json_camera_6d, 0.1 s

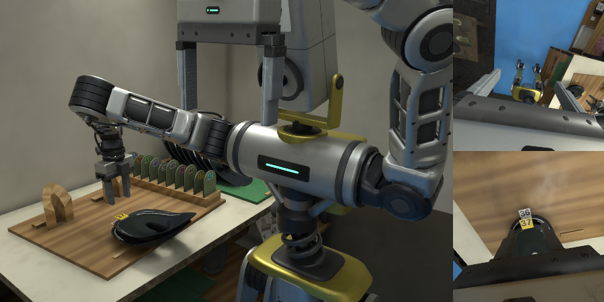R -324 138 1192, 5 96 28, 54 -27 80, 52. L 0 -52 467, -1 95 31, -78 -20 59, 110. Base. Camera 628, 1 -95 -31
{"right": {"position": [-0.324, 0.138, 1.192], "rotation": [-0.842, -0.115, 0.528, 0.538, -0.265, 0.800], "gripper": 0.052}, "left": {"position": [0.000, -0.052, 0.467], "rotation": [-0.627, 0.239, -0.741, -0.779, -0.204, 0.593], "gripper": 0.110}, "base": [0.000, 0.000, 0.000]}

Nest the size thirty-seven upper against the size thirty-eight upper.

{"right": {"position": [-0.327, 0.150, 1.191], "rotation": [-0.840, -0.089, 0.535, 0.538, -0.258, 0.802], "gripper": 0.052}, "left": {"position": [0.000, -0.053, 0.467], "rotation": [-0.627, 0.239, -0.741, -0.779, -0.205, 0.593], "gripper": 0.110}, "base": [0.000, 0.000, 0.000]}
